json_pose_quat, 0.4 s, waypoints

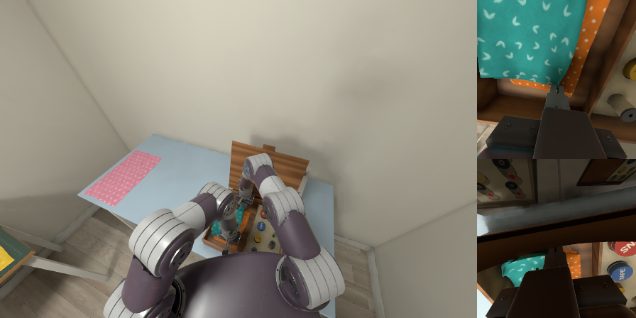R 477 -113 38, -1 0 -100, -49 -87 1, 2. L 284 -6 39, 0 1 -100, -49 -87 -1, 2. Base. Camera 23 -12 938, 68 -9 -73, -14 -99 0
{"right": {"position": [0.477, -0.113, 0.038], "rotation": [0.003, 0.967, -0.253, -0.003], "gripper": 0.002}, "left": {"position": [0.284, -0.006, 0.039], "rotation": [0.004, -0.968, 0.251, 0.003], "gripper": 0.002}, "base": [0.000, 0.000, 0.000]}

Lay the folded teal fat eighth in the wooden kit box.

{"right": {"position": [0.466, -0.131, 0.034], "rotation": [0.004, 0.967, -0.254, -0.002], "gripper": 0.005}, "left": {"position": [0.273, -0.025, 0.035], "rotation": [0.002, -0.968, 0.252, 0.002], "gripper": 0.005}}
